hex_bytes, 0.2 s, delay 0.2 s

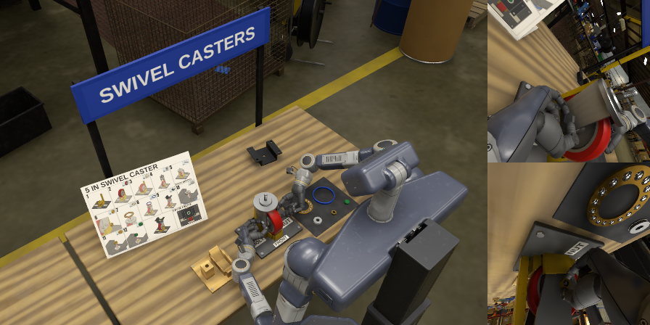R 125 1392 1073, -78 0 -63, 33 85 -40, 6, tips 14 32 124, 16 61 126, 6 44 67, -10 40 59, -21 40 53. L 66 1396 1025, 78 0 63, 61 -27 -75, 7, tips 18 -31 107, 19 -61 108, 6 -45 63, -10 -43 56, -22 -42 51. Base. Camera 1472, -1 72 70, 100 1 0

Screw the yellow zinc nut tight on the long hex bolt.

8068087E281081144CE657F47D38008008317F6800800800800800800800800800800800800800800800FFF800800800800800800800800800800800800800800800800800800
